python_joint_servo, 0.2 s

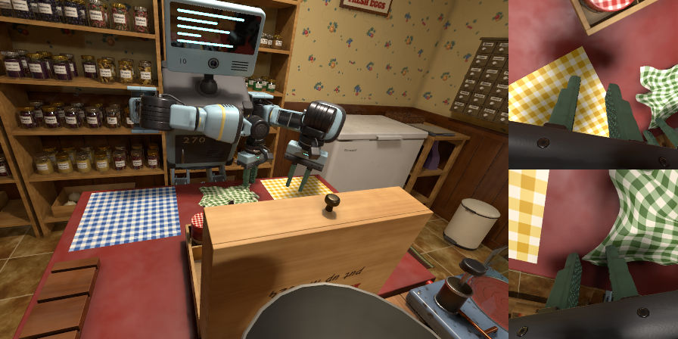R joints 137 -6 -97 89 -77 84 63, 413 112 16, 2 -3 -100, 50 -86 3, 28. L joints 127 30 -72 74 -86 103 -172, 611 182 113, 0 -15 -99, -62 -78 12, 29. Torso joints 313. Base. Camera 1152 -178 468, -83 34 -45, 33 94 11
right.servo_j([2.389, -0.102, -1.695, 1.561, -1.344, 1.459, 1.104])
right.gripper.move(0.028)
left.servo_j([2.216, 0.520, -1.263, 1.283, -1.497, 1.806, -3.010])
left.gripper.move(0.029)
torso.move(0.313)
base.move(0.000, 0.000, 0.000)

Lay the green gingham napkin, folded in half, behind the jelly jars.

right.servo_j([2.384, -0.103, -1.700, 1.562, -1.349, 1.455, 1.104])
